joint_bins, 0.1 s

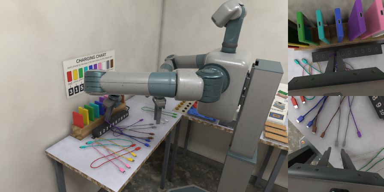R joints 77 25 -105 128 -112 82 63, 401 -67 58, 0 -1 -100, 68 -73 0, 42. L joints 88 28 -112 99 -114 64 -99, 663 124 72, 29 0 -96, 0 -100 0, 7. Torso joints 765. Base. Camera -51 961 733, 44 -80 -41, -86 -50 6

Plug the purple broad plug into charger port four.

128 128 128 128 128 128 128 84 128 128 128 128 128 128 128 0 128 128 128 128
